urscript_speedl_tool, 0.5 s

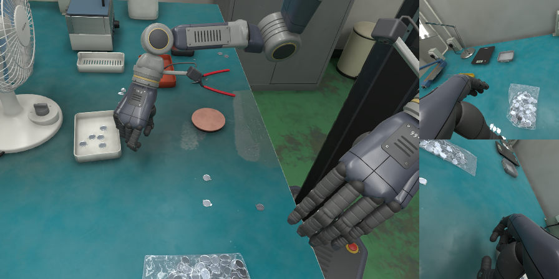R -100 571 546, -1 100 0, -32 0 -95, 16, tips 17 25 106, 17 69 108, 6 44 74, -10 41 64, -22 39 57. L 183 332 247, -20 97 13, 69 5 72, 96, tips 15 12 123, 21 -106 124, 4 -106 125, -13 -107 122, -28 -104 102. Camera 614, 8 71 70, 99 -11 0

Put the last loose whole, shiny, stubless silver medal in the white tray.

speedl(in_tool([0.101, 0.004, -0.003, 0.00, 0.00, -0.02]), a=5) # right
rq_move(212) # right
set_thumb([0.000, 0.000, 0.000]) # right
set_index([0.000, 0.000, 0.000]) # right
set_middle([0.000, 0.000, 0.000]) # right
set_ring([0.000, 0.000, 0.004]) # right
set_little([0.000, 0.000, 0.003]) # right
speedl(in_tool([0.000, 0.000, 0.000, 0.00, 0.00, 0.00]), a=5) # left
rq_move(0) # left
set_thumb([0.000, 0.000, 0.000]) # left
set_index([0.000, 0.000, 0.000]) # left
set_middle([0.000, 0.000, 0.000]) # left
set_ring([0.000, 0.000, 0.000]) # left
set_little([0.000, 0.000, 0.000]) # left
